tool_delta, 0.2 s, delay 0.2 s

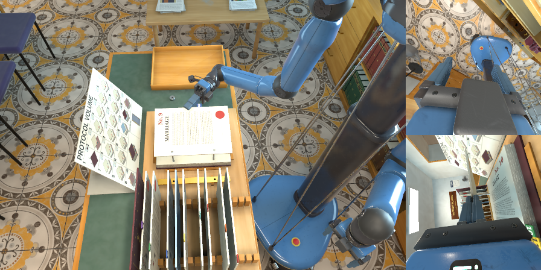R -56 966 786, -61 10 -79, 0 99 12, 4. L 416 938 227, 0 100 0, -48 0 88, 94. Base. Camera 1105, 1 83 56, 100 -1 0

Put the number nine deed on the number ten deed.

R500503500501500501496 L500500500 B500500500
